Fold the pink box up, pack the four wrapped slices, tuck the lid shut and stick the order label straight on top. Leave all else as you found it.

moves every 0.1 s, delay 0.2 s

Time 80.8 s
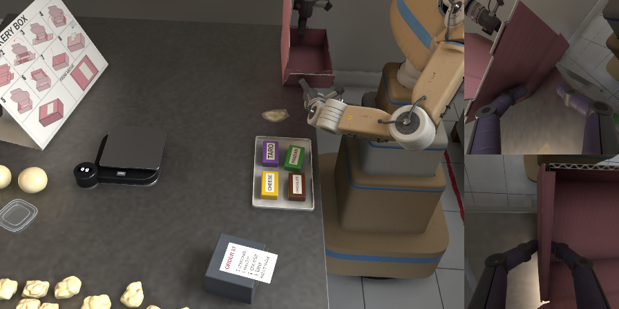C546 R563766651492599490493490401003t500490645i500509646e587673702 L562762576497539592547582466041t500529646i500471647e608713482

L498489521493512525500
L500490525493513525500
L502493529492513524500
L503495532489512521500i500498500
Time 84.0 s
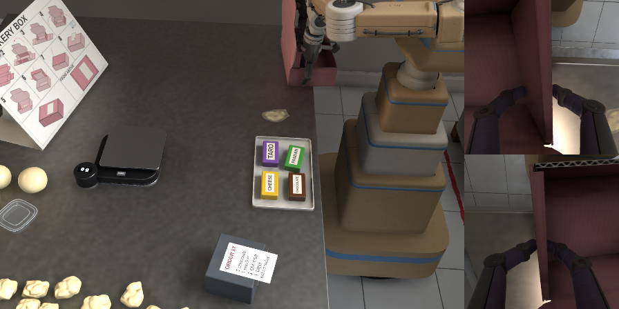C546 R563766652492599491493490401003t500488645i500507645e587673702 L561767598491600503501503400031t500519645i500471646e573682546

L502500500502500500500t500488496i500509498e499498498
Lt500487496i500509498e499495497
L502499500t500488495i500510497
L501499499502500500500t500487495i500510497e499497497
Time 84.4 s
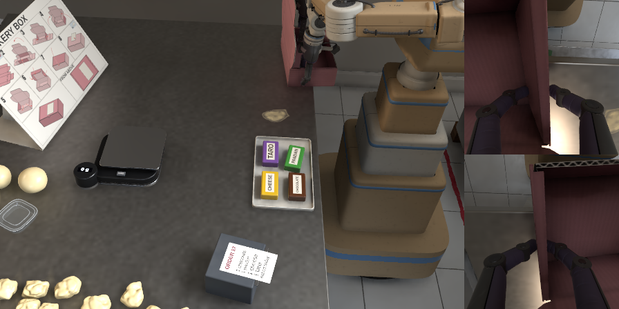C546 R563766652492599491493490401003t500488645i500507645e587673702 L561768597491599504501504400024t500516645i500476645e573680545

L502499499503500500500i500511497e498496494
L502499498t500487494i500512496e498497495
L502499498t500482493i500518494
L501499499t500482493i500520494
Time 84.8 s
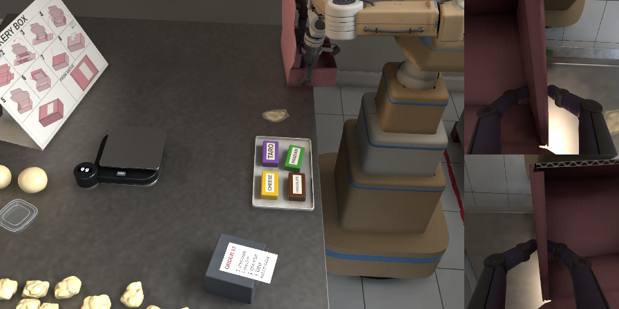C546 R563766652492599490493490401003t500488645i500507646e587673702 L561768596491599506501506400021t500514644i500476645e572679543

L501499499t500482493i500521493
Lt500482492i500522492
Lt500481491i500524491
Li500525491
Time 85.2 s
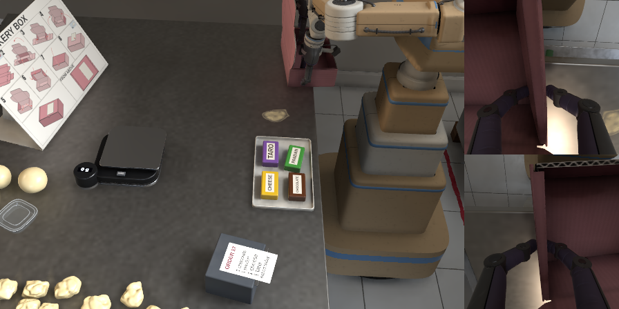C546 R563766652492599490493490401003t500488645i500507646e587673702 L561768596491599506501506400019t500512644i500476645e572679543

Lt500480490i500526490
Li500527489
Lt500479489i500528489
Rt500526485i500468479 Lt500478489i500529488
Lt500477488i500530487
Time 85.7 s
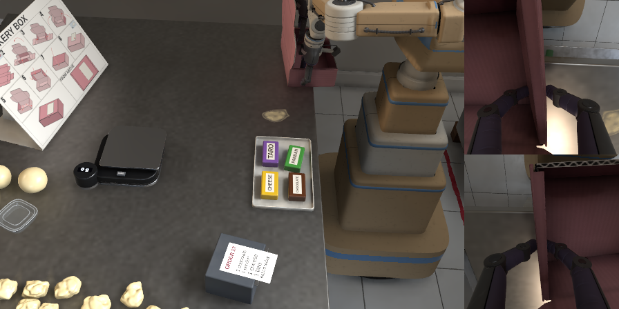C546 R563766652492599490493490401003t500488645i500507646e587673702 L561768596491599506501506400018t500511644i500476645e572679542

hold
Lt500476487i500532486
Lt500476486i500533485
hold
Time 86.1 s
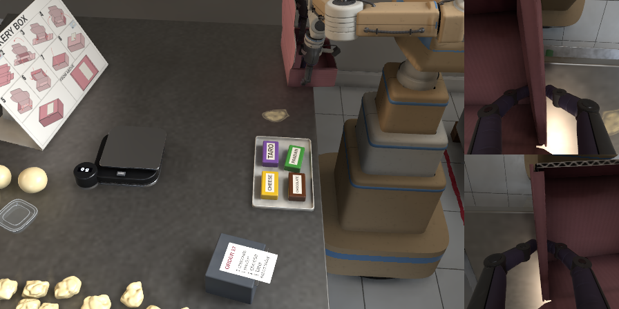C546 R563766652492599490493490401003t500488645i500507646e587673702 L561768595491599506501506400017t500511644i500477645e572679542

Lt500476486i500528487
Li500523489
Lt500474486i500522490
hold
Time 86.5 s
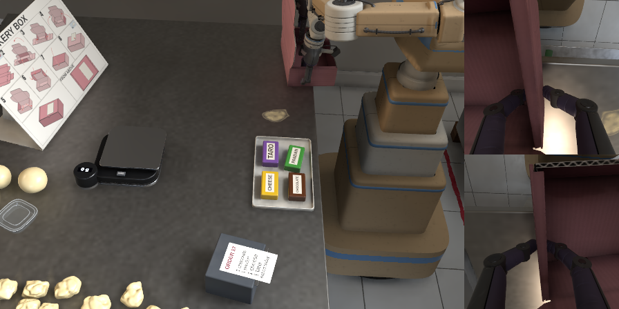C546 R563766652493599491493490401003t500488645i500507646e587673702 L561768595491599506501506400003t500507643i500487642e572679542

hold
L502501503i500525487
L502504503
L502507503
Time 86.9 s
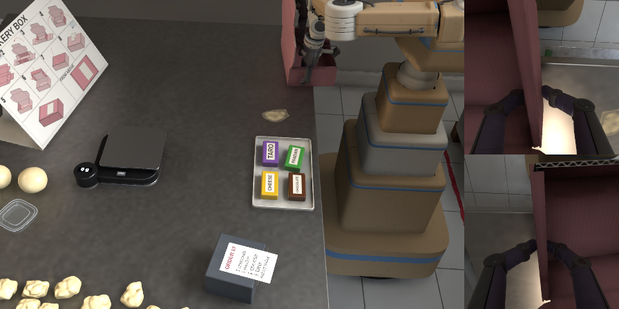C546 R563766652493599491493490401003t500488645i500507646e587673703 L561768595491599506501506400003t500505643i500486644e572679542

L502509503
L502511504t500478488i500527486
L502513504
L502513504501501499500
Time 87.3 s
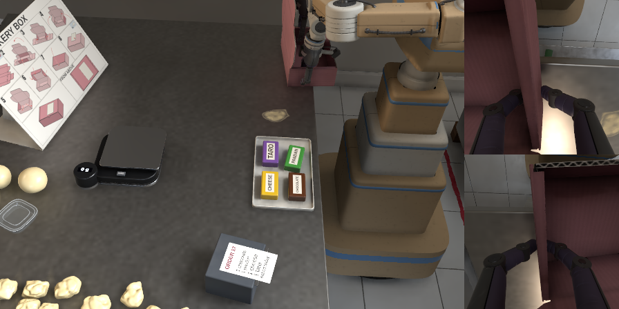C546 R563766652492599491493490401003t500488645i500507646e587673702 L560769595490599506501506400002t500504642i500485643e572679542

hold
hold
R500499495 L502506503
R499499494 L501501501
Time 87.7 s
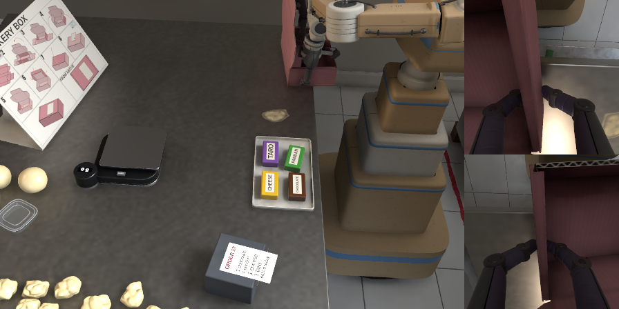C546 R563766652492599491493490401003t500488645i500507646e587673702 L560769595491599506500507400002t500505643i500486642e572680542

R496499485 L496501493
R491499475499501500500 L490502483501501500500
R487499467499502500500 L485502475501502500500
R485499462499502500500e487500465 L482502470
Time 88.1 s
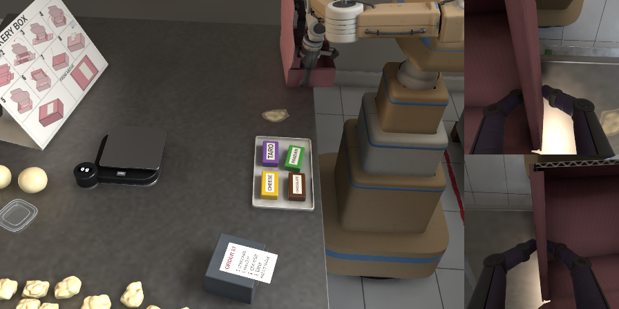C546 R561766650493599491493490401003t500487645i500507645e586673701 L559769593491599506500506400003t500505644i500486642e572680541

R483499459499502501500t500527485i500469480 L479502467501502499500
R481499455499502501500 L477502463501503500500
R481499454499503500500 L476502462500503500500
R482499456499503500500 L477502464500503500500
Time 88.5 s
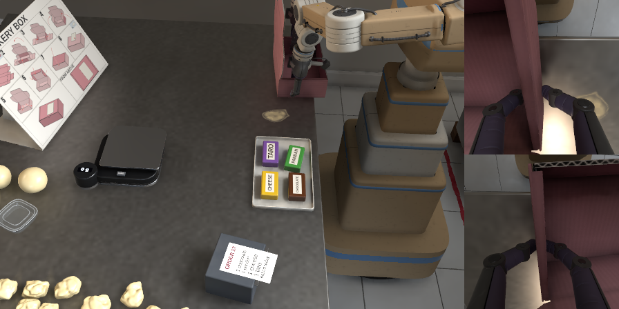C546 R554766636492599491490491401003t500487645i500507645e581673687 L550769579492599507497507400003t500505644i500486643e570678529

R483499457499502501500 L478502466
R484499459498502501500 L479502467501502500500
R486499464498502501500 L483502472501502500500e500497490
R489499470t500521489i500476486 L486502478500502500500t500483490i500520491
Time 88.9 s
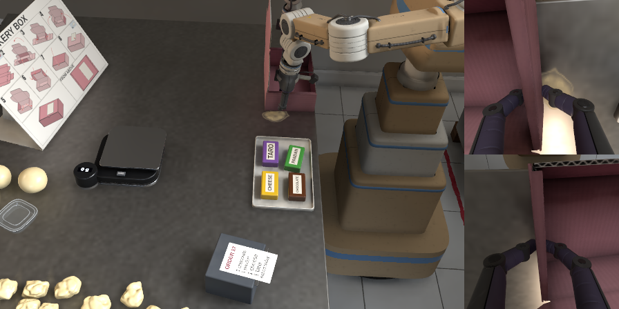C546 R546766620492599492486491401003t500487645i500507645e578675668 L539769563492599507494506400003t500505644i500486643e571677518

R495499481499501501500t500507497i500491496 L493502489t500494497i500507497
Rt500499500i500501500 Lt500501500i500499500
Rt500497500i500503500 Lt500503500i500497500
R501500497t500497500i500506500 Lt500505500i500495501
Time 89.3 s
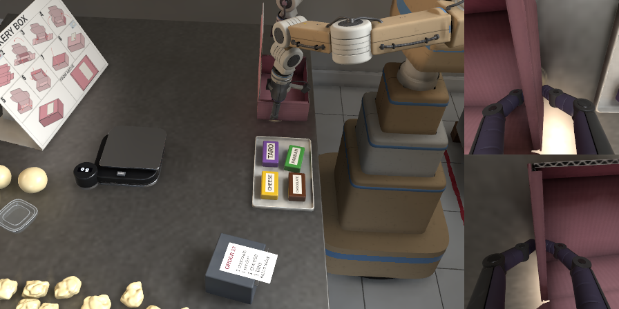C546 R541766611492599492484491402004t500485645i500506645e580676654 L534769555492599507492506401004t500506644i500486643e571675514

Rt500493500i500514501 Lt500521501i500482503
Rt500493500i500512501 Lt500525500i500484503
Rt500493500 Lt500520501i500491503
Rt500500501 Lt500506500i500499501
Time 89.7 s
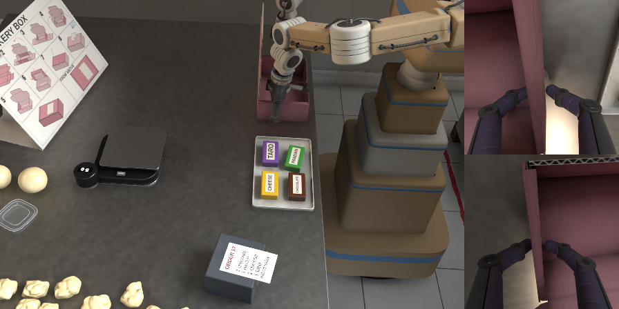C546 R541766610492599491484490402023t500477646i500517646e580676654 L534770555492599507492507401036t500525646i500472645e571675514

Rt500503500 Lt500498501
hold
hold
Rt500501500
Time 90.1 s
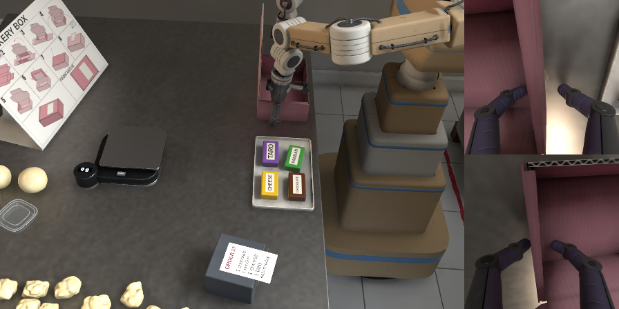C546 R541766610492599491484490402027t500477646i500521646e580676654 L534770555492599507492507401044t500531646i500471646e571675514

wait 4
R502498502
hold
R502499502
hold
hold
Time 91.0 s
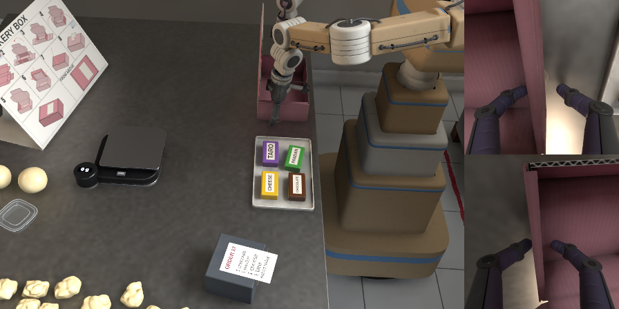C546 R541766610492599491484490402026t500478646i500521646e580676654 L534770555492599507492507401042t500530646i500471646e571675514

R505489503503494501500 L512482502499499500500t500496500i500504501
R507479504505489501500 L520466503498498500500t500494499i500508499
R506471503504492501500 L516461502t500495500i500504500
R504471502t500501500 L507467501t500495500i500505500
R501476502t500506498i500492497 L502475501t500496500i500504500
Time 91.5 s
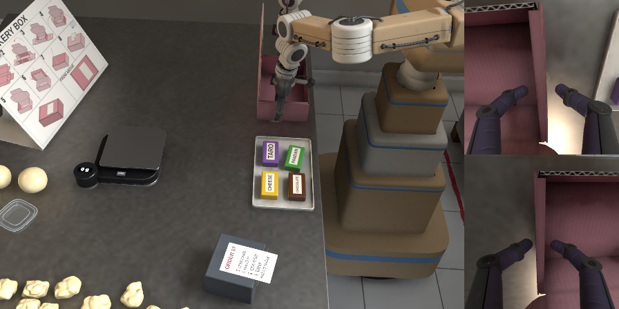C546 R543761611491599495494494400026t500478646i500521646e579670655 L539761556491599506493505400034t500526646i500476646e572669510

R501482502t500505500i500496500 L501482501t500495500i500504500e499486502
R501489501t500504500i500496500 L501489501t500495500i500504500e499488503
R502495501t500503501i500498502 L501494501t500495500i500504500
Rt500504501i500497501 Lt500495500i500504500
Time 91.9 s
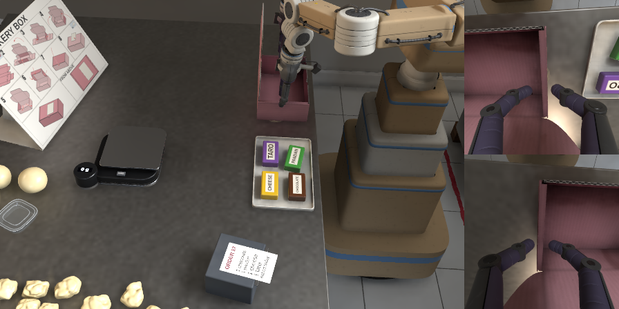C546 R543752611491599495494495400016t500483645i500516645e579666656 L539752556492599506493505400024t500520646i500480646e572663510

Rt500504500i500496500 Lt500495500i500504500
Rt500505500i500495500 Lt500495500i500504500
R502500501t500506500i500495500 L502500501t500495500i500504500
Ri500495500 Lt500495500i500504500
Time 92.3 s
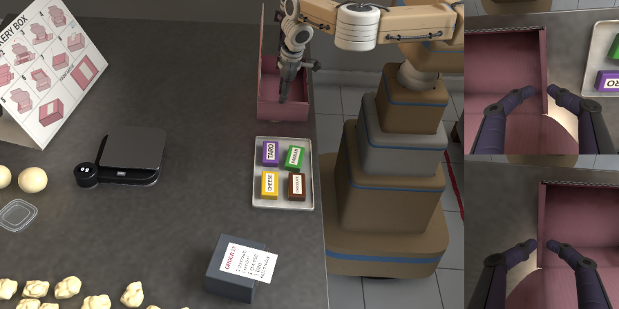C546 R543751611491600495494495400011t500487646i500514647e579666656 L539751556492600506493505400015t500515646i500483646e572663510

R502501501t500505500i500495500 L501501501t500495500i500504500
R502506501t500504500i500495500 L501506501t500495500i500504500
R501512501t500505498i500493497 L501511500t500496500i500504500
R501515501t500515493i500479489 L502514500t500497500i500504500
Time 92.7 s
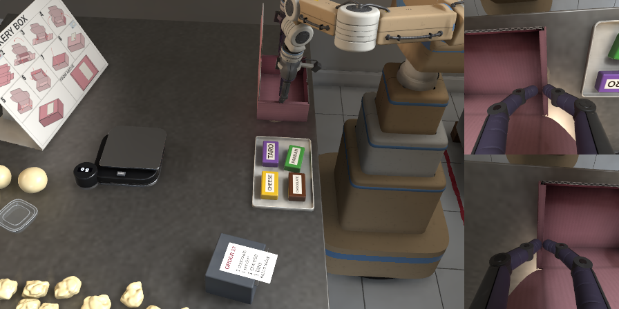C546 R543752611491599495494495400000t500493646i500508647e579667655 L539752556492600506493505400003t500508646i500488646e572664510

R501516501t500517490i500473484 L502519502i500505500
R501516500t500512495i500479490 L502519503t500501501i500505498
R501516499t500512495i500479490 Lt500495499i500515493
R498501501500500500500t500513495i500478489 L498500501500500500500t500487494i500529483
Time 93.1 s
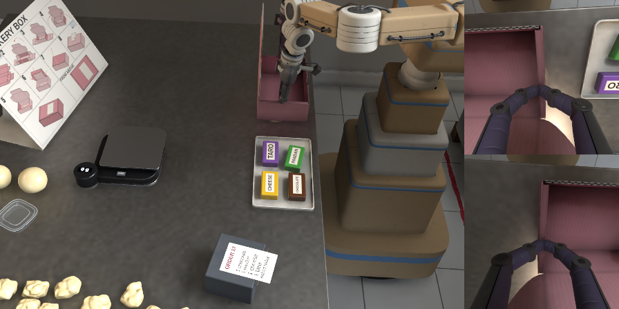C546 R543754612490599496494495400000t500496644i500507646e579668655 L539754555491599505494504400000t500502643i500490647e572665510

Rt500514494i500476488 L498500501t500490496i500524487
Rt500515493i500475487
Rt500515492i500474485 Lt500489494i500523487
Rt500516491i500472484 L502502500500500500500t500488493i500524486
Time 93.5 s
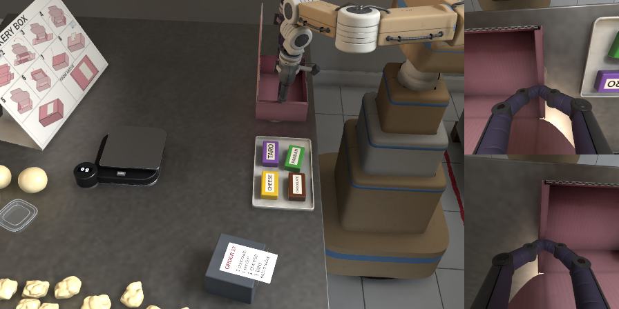C546 R542754612490599496494495400000t500497645i500508647e579668655 L538754555491600505494504400000t500502643i500493646e572665510

R501499500t500515492i500474485 L502499501t500489494i500523487
R501492500500500499500t500507496i500483492e501493496 L502493503t500496498i500515493
R504488503498500499500t500497500i500496498e498487506 L502489503501505500500t500510502i500498499
R511488511496500500500t500492501i500503500 L504489497502515501500t500515503i500491501
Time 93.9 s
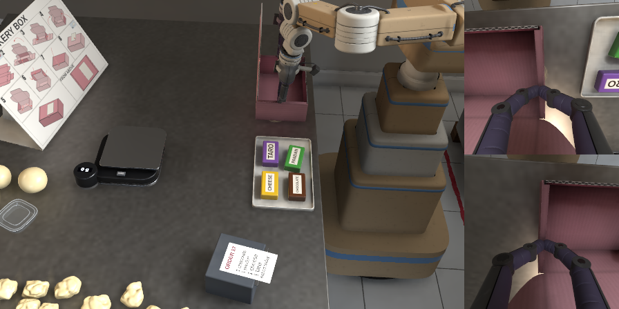C546 R542754612490599496494495400000t500497645i500508647e579667655 L538754555491600505494504400000t500502643i500492646e572664510

R517492520494499500500t500493501 L506493491501523502500t500514502i500490500
R519494523493499499500 L506495489500526502500t500514501i500486501
R519494523493500499500i500502500 L506496488500526502500t500508500i500491500
R518494522494500499500 L505497488501526502500t500510500i500489500
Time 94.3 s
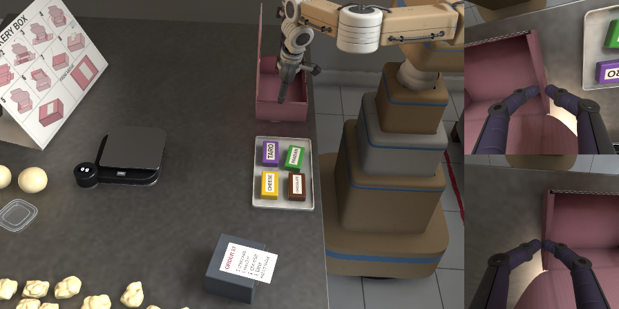C546 R547750617491599489495489401003t500490646i500509647e578664671 L540750553491599508469505405015t500517646i500485646e574661504

R518494522494499499500 L503497486501526502500t500507500i500492500
R518494522494499500500 L501498485501526502500t500508500i500491500
R516495519495499500500 L499499484500527502500t500507500i500492500
R509497511497500499500 L496500483501527502500
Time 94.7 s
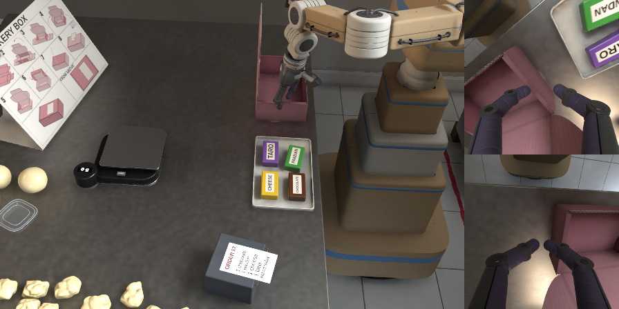C546 R553748625491598481495481402005t500489646i500511646e580664685 L541750548492599512439505421035t500527646i500475646e576660499

L494501480501526502500t500504500i500496500
L491502478501526502500e502496498
L490503477500527502500
L489503478500527502500
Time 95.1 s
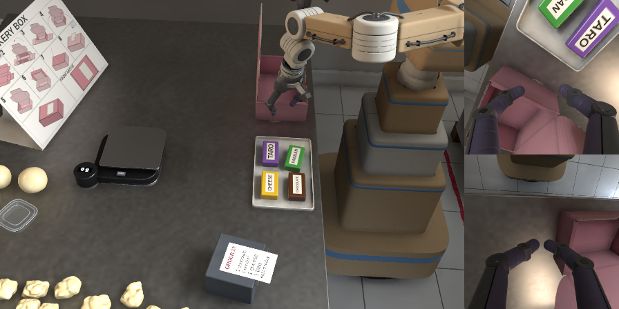C546 R557747630492597476495476403005t500489646i500511646e583665694 L539750540495599516413504450050t500533646i500467646e578660494

L488505477501525502500
L488508473501524502500
L491511468500520502500
L495514466500512502500e499515497
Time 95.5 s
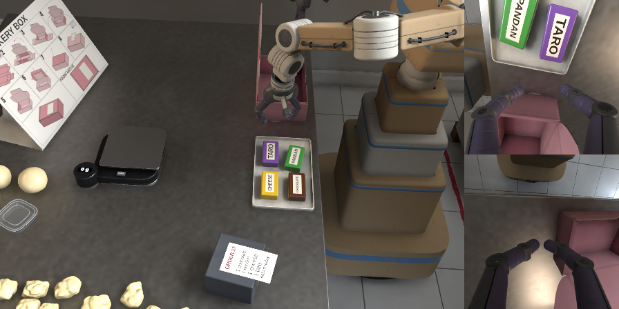C546 R557747629492597476495476403005t500489646i500511646e583665693 L533752530500598519401502487052t500535646i500466646e578659494

L498513472e502517497
L501507485e501511499
hold
hold
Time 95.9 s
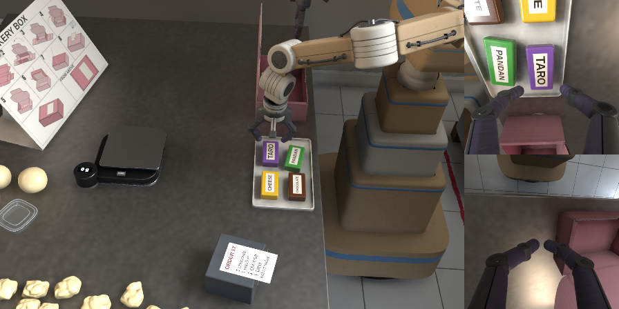C546 R557747629492597476495476403005t500489646i500511646e583665693 L530758517502598520400500507052t500535646i500466646e578664493

L501498501
hold
R501499500
R500499500
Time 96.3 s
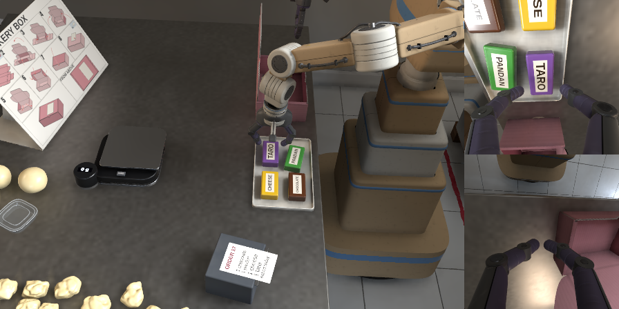C546 R557747629492597476495476403005t500489646i500511646e583665693 L530759516501598519400500507052t500535646i500466646e579664492

hold
hold
L503509501
L504519500
